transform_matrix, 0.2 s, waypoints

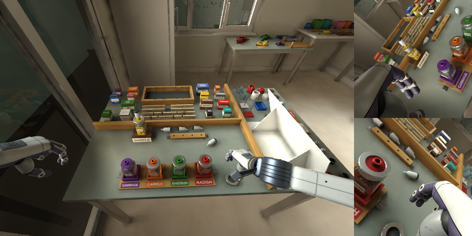R 387 -256 118, 0 0 -100, 99 12 0, 72, tips 15 4 125, 24 90 126, 6 90 125, -10 40 66, -21 39 60. L 330 349 303, 0 0 -100, -87 50 0, 26, tips 15 -26 124, 23 -67 125, 6 -67 125, -10 -40 66, -21 -39 60. Base. Camera 129 -4 699, 70 -3 -72, -4 -100 0
right matrix: -0.124 0.992 -0.001 0.387 0.992 0.124 -0.004 -0.256 -0.004 -0.001 -1.000 0.118; gripper: 0.072; thumb: 0.015 0.004 0.125; index: 0.024 0.090 0.126; middle: 0.006 0.090 0.125; ring: -0.010 0.040 0.066; little: -0.021 0.039 0.060
left matrix: -0.498 -0.867 0.000 0.330 -0.867 0.498 -0.003 0.349 0.002 -0.001 -1.000 0.303; gripper: 0.026; thumb: 0.015 -0.026 0.124; index: 0.023 -0.067 0.125; middle: 0.006 -0.067 0.125; ring: -0.010 -0.040 0.066; little: -0.021 -0.039 0.060
base: 0.000 0.000 0.000

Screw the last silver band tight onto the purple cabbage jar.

right matrix: -0.167 0.986 -0.001 0.382 0.986 0.167 -0.004 -0.274 -0.004 -0.001 -1.000 0.083; gripper: 0.071; index: 0.024 0.091 0.126; middle: 0.006 0.091 0.125; ring: -0.010 0.040 0.065
left matrix: -0.498 -0.867 -0.001 0.331 -0.867 0.498 -0.002 0.349 0.003 0.000 -1.000 0.303; ring: -0.010 -0.041 0.066; little: -0.021 -0.039 0.059
